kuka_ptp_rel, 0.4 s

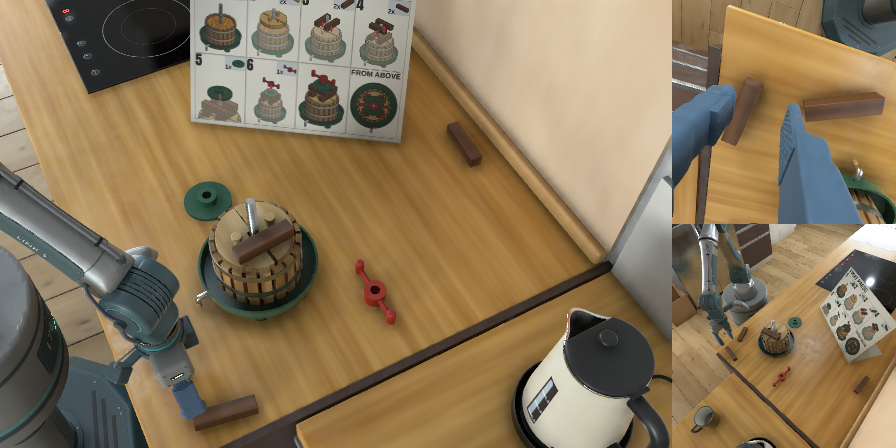R joints 36 15 112 2 51 -51, 419 -278 80, 5 0 -100, -24 97 -1, 46. Torso joints 113. Base. Camera 520 -807 1166, 14 56 -81, 97 -24 1

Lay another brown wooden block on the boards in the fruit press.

PTP_REL {A1 1.93, A2 2.69, A3 -3.43, A4 -0.36, A5 2.94, A6 5.73}
